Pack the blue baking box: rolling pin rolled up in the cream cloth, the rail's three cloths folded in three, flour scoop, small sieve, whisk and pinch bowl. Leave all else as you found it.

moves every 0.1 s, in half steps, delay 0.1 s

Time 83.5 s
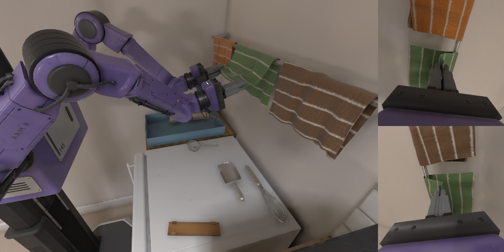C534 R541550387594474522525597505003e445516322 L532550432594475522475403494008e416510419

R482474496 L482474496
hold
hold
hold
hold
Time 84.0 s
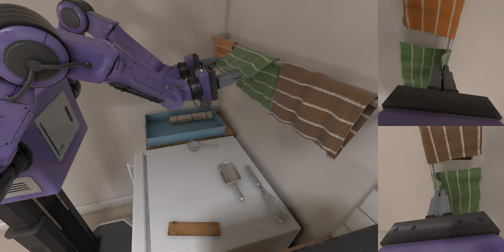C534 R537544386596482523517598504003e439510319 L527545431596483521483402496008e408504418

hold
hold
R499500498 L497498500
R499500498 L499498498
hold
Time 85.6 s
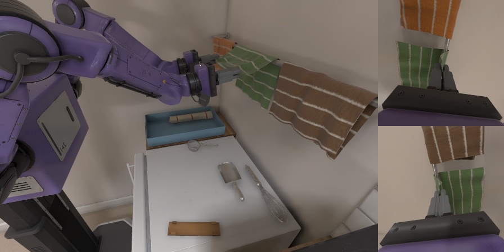C534 R535540385596486523513599503003e437507317 L525540431596486523487401497008e404501419

R436420486495500521500e443458440 L436420486497502520500e402466569
R441430486495500521500e462472426 L442430487495500521500e415486626
R445438488496500522500e478484417 L445436488495502521500e431508662
R445440488495500521500e490494416 L443440489495502521500e443526665
R440444488495500521500e498502421 L439440489495502521500e452536644
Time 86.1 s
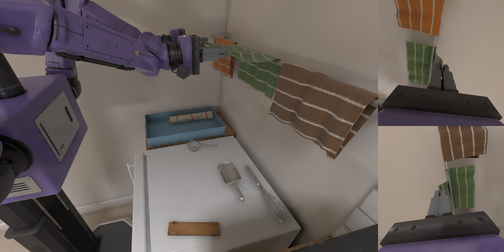C534 R523525382597501522499600500003e426499305 L513525428597501523501400500008e386495435

R435446485495500521500e504508426 L435446487495502521500e462540615
R436456482495500521500e507510434 L435456487495500521500e469536588
R440470481495500521500e508512445 L439470487495500521500e476532566
R445488485497500520500e509512454 L445488488497500520500e481528553
R449502487496500518500e512514462 L447502491497500520500e484524543
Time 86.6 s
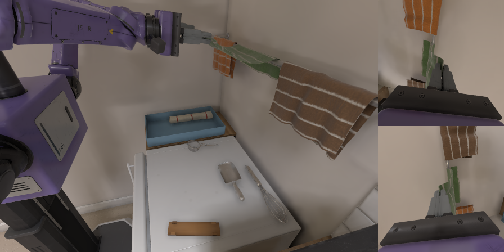C534 R511516379596515522485599497003e426500290 L500516425597515522514401504008e377502457

R449514487496500518500e516516467 L448516493497500517500e487522536
R450522489494500516500e518518470 L450522491497500517500e488520531
R458528488497500517500e517518476 L457528491497500517500e493518525
R468532489497500517500e517514483 L467532491497500517500e499516520
R481540491497500517500e514512488 L481542494496500518500e512518521
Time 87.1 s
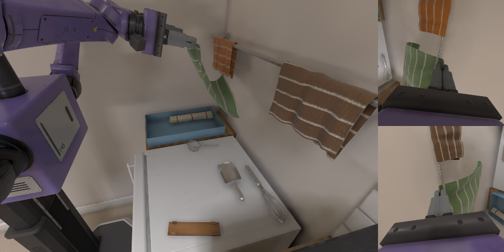C534 R501519377594526522474596494003e429503284 L491519423594526521526404505006e374506465

R491548491496500515500e513510491 L491548494494498516500e522520521
R497558492494500516500e513510494 L497558492496500515500e532522521
R499566488494500516500 L499566488496500515500e539524521
R501574484497500517500 L501574484497500517500e547530521
R502578482497500517500 L502576482497500517500e551532520
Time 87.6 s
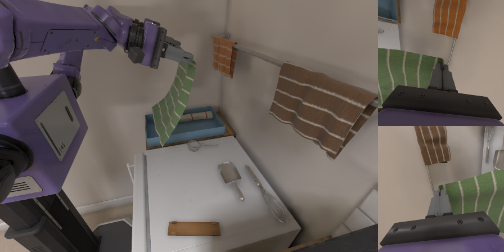C534 R499530375590537521464593491003e432505282 L489530422591537520536407508006e379510469

R502578479497500517500 L503578480497500517500e545526512
R502576479496500515500 L502576479496500515500e538514502
R505572479496500515500 L505572479496500515500e531504492
R507568478498500514500 L507568478496500512500e531500488
R511566477498500514500 L511566477496500512500e534498483
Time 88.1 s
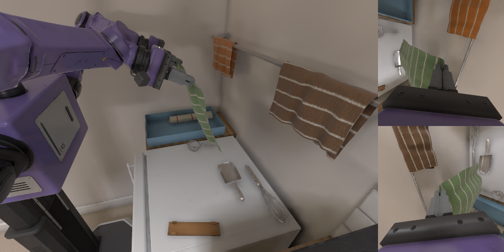C534 R500545371586547520454588489003e435509279 L490545418586547519546412510006e387515471

R517564476496500512500 L517564476496500512500e538498481
R524562475496500512500 L524564475498500514500e543500477
R530562476496500512500 L530562476498500514500
R536562475498500514500 L536562475496500512500
R539560475498500514500 L538560473496500512500
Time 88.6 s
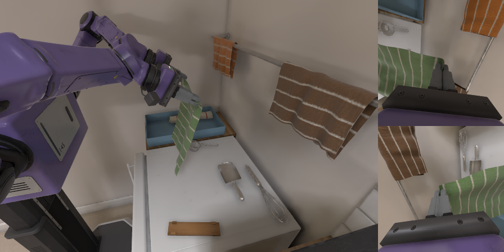C534 R504558366582555519447584487003e439513276 L494558413582555519554416512006e395514467

R542558473496500512500 L542558473498500511500e550498460
R545558470496500512500e519522492 L545558470498500511500
R550556470496500512500 L550556470498500511500
R550552470498500511500 L548552471496500512500
R535540477499500508500 L537538479
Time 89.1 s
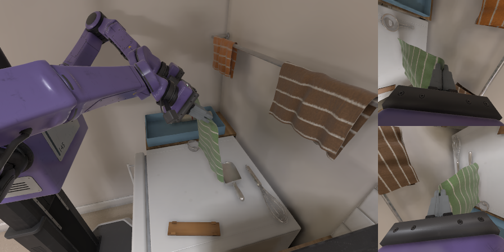C534 R513569361577562518440579486003e443518274 L503569407577562518560421514006e405515459

R521522488
L507508495
hold
hold
hold
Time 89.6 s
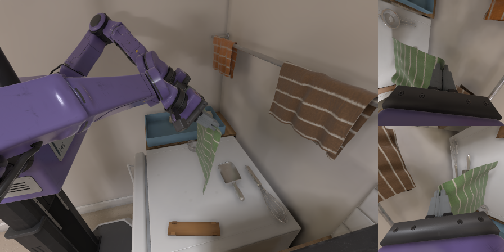C534 R517573359575564518438577485003e445520273 L506573405575564517562423514006e410516456

hold
hold
R500500500 L500500500
R501500502 L501500502
hold
